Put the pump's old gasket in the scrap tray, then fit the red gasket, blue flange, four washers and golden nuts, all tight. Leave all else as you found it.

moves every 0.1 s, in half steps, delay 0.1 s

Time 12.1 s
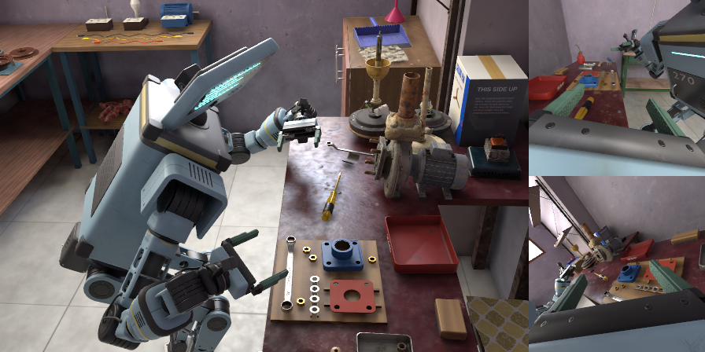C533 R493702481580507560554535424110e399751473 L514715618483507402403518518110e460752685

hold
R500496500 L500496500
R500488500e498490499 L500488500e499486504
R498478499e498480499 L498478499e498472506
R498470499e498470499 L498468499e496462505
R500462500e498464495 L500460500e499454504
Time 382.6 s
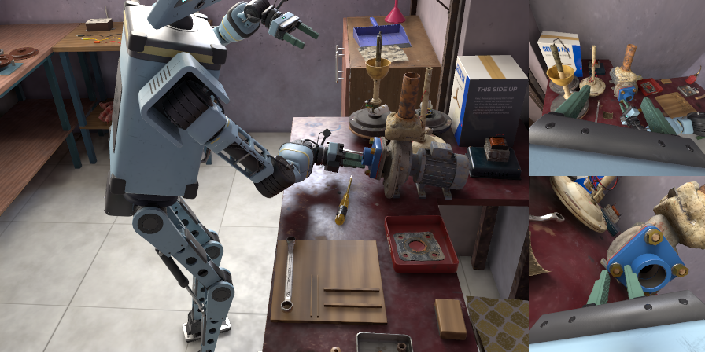C533 R572737625598516486511405471027e496705563 L530650677578539452448500415090e437670745

R501494503
R503494503498500499487
R503494503500500500500
R499500502
hold
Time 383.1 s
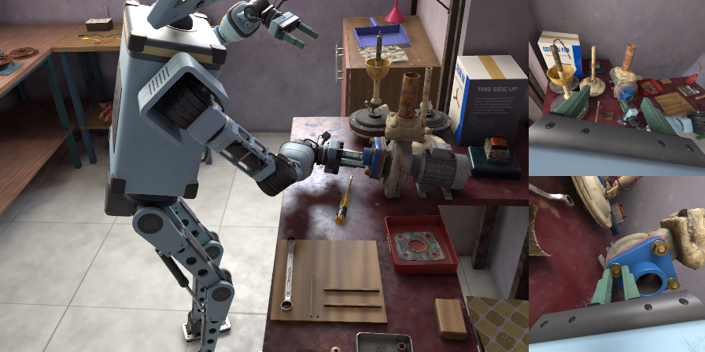C533 R572736625598515486512403480018e497704563 L530650677578539452448500415090e437669745

hold
hold
R499500502520502497500
R499500502546506492500
R499500502575512489500
R499500502596516486500
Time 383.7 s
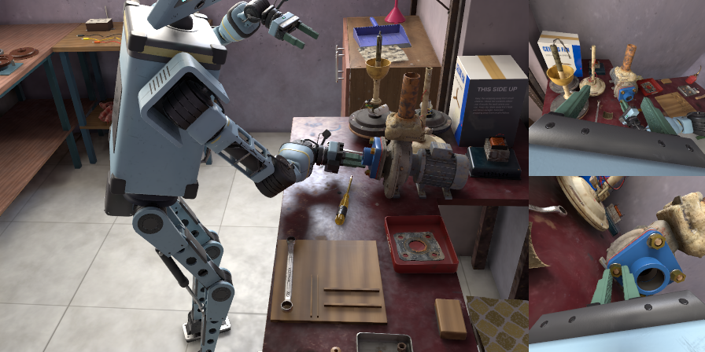C533 R572736625598515486506414450018e495706563 L530650677578539452448500415090e437669745

R499500502607516484500
R499500502610518483500
R500498500610518483500
R500498500608518483500
R500498500607518484500
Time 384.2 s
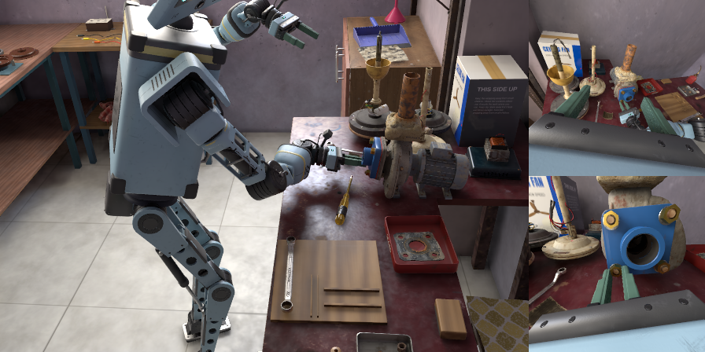C533 R572737626598515487487497401018e488710565 L530650677578539452448500415090e437669745

R501496498610518483500e485508505
R499496497610518483500
R500496496609520485500
R500498496609520485500
R500498496607520484500
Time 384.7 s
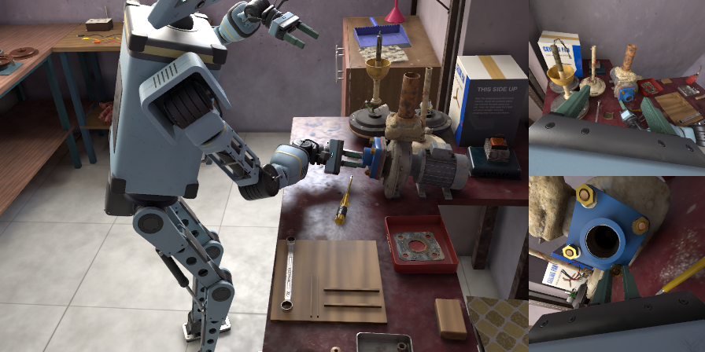C533 R573736627598516488480584449018e483712567 L530650677578539452448500415090e437669745

R498498493605520484500
R498500493596518486500
R498500493568514491500
R498502493532508495510
R498502493477500504509
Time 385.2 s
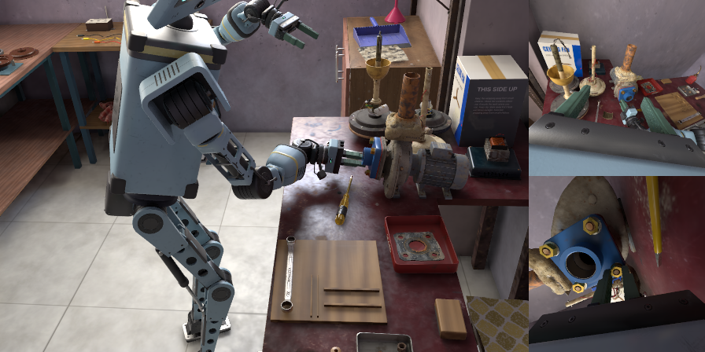C533 R573736627598514488488597519022e479713568 L530650677578539452448500415090e437669745

R498502495429490511500e514494491
R498502499402484515500
R501502498393484516500
R500502500391484515500
R500500500391482515500
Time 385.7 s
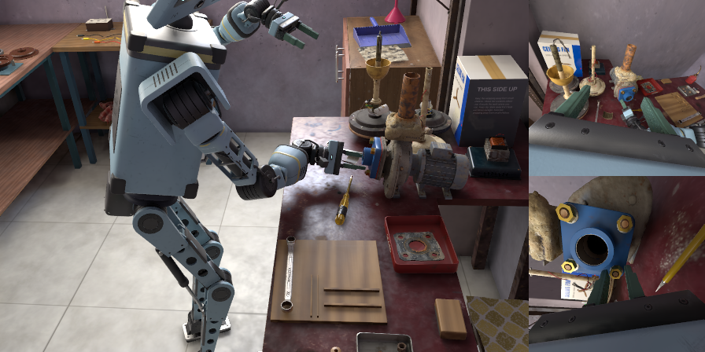C533 R572736626598515487480576438027e483712566 L530650677578539452448500415090e437669745

R501500498390482517500
R501500498390484517500e524490492
R500500500391484515500
R500500500391482515500
R501498498390482517500
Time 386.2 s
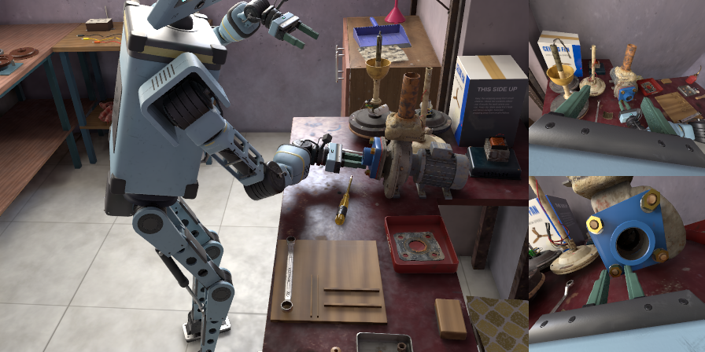C533 R572736626598515486489483402027e489709564 L530650677578539452448500415090e437669745

R501498498390484517500
R500500500390482517500
R502496501393482516500
R500496500393484516500e527478498
R500498500400484514500
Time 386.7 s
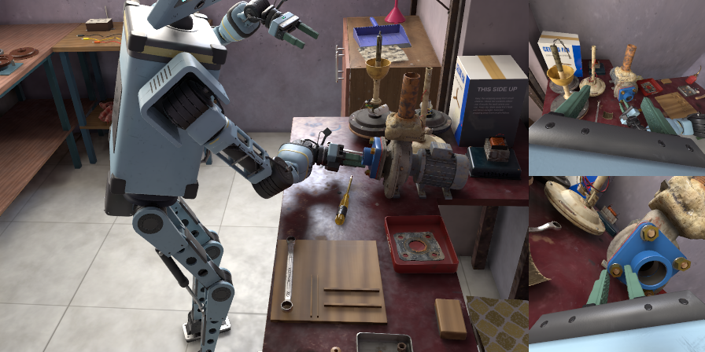C533 R572737625598515486509408463027e495705563 L530650677578539452448500415090e437669745

R501496503439490508500
R503492503478496502473
R502496501
hold
hold
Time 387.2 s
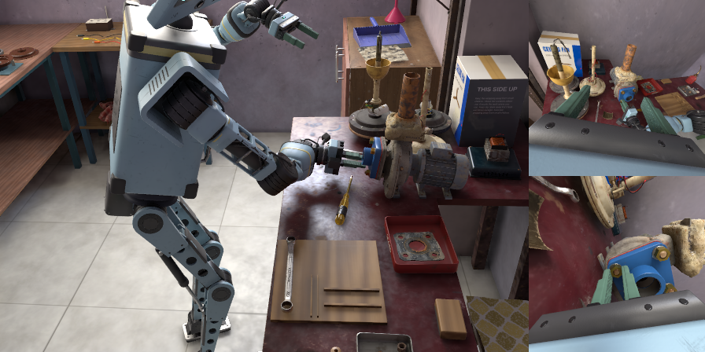C533 R572736625598515486513401490018e497703563 L530650677578539452448500415090e437669745

hold
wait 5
R499502497525504497500
R499502497554508494500
R499502497580512489500
R501502498598516485500
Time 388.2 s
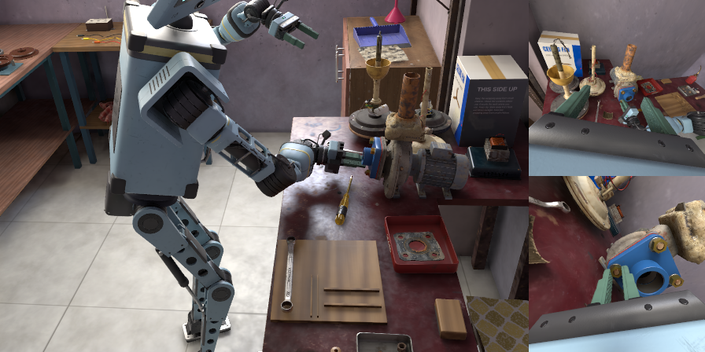C533 R572736625598515487507410456018e495705563 L530650677578539452448500415090e437669745

R501502498609518485500
R501502498609518485500
R501502498607518486500
R499500497598516487500
R500500496579514490500
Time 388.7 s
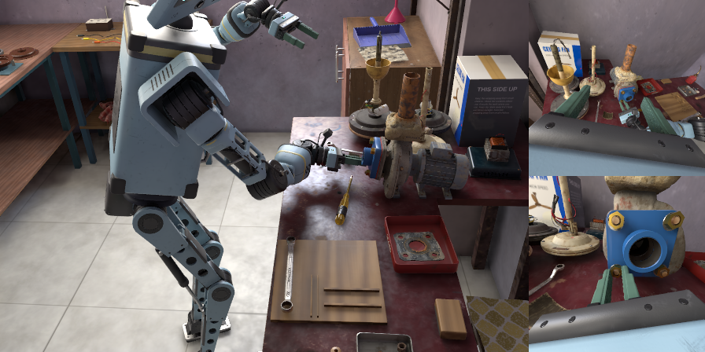C533 R573736626598515487488493401018e489709564 L530650677578539452448500415090e437669745

R500500496559512491500
R500500496546510492500
R500500496541508495500
R500500496538508496500
R500500496536508495500
